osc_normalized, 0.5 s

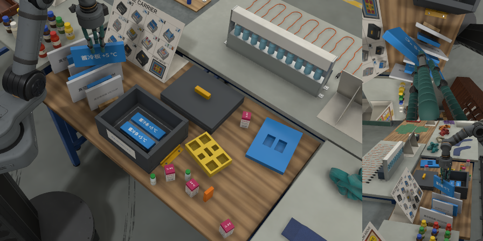R 448 367 267, 0 0 -100, -15 -99 0, 31. Base. Camera 376 -831 1345, 21 55 -81, 94 -33 2

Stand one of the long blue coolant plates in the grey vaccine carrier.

[0.352, -0.629, -0.003, 0.006, -0.003, -0.527, 0.65, 0.000, 0.000, 0.000]
